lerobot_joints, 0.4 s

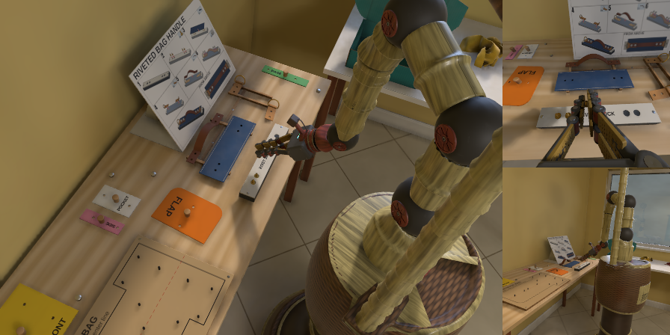R joints 24 2 62 112 130 46 5, 500 -39 89, 69 30 -66, 39 -92 0, 4. Torso joints 266. Base. Camera -32 624 1172, 38 -45 -81, -69 -72 7
{"j1.pos": 23.8, "j2.pos": 2.0, "j3.pos": 61.8, "j4.pos": 111.7, "j5.pos": 129.9, "j6.pos": 45.8, "j7.pos": 4.8, "grip.pos": 3, "t1.pos": 265.7, "forward.pos": 0.0, "left.pos": 0.0, "turn_left.pos": 0.0}

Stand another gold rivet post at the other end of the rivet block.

{"j1.pos": 35.0, "j2.pos": 2.9, "j3.pos": 62.0, "j4.pos": 110.5, "j5.pos": 129.3, "j6.pos": 45.0, "j7.pos": 4.5, "grip.pos": 0, "t1.pos": 265.7, "forward.pos": 0.1, "left.pos": 0.0, "turn_left.pos": 0.0}
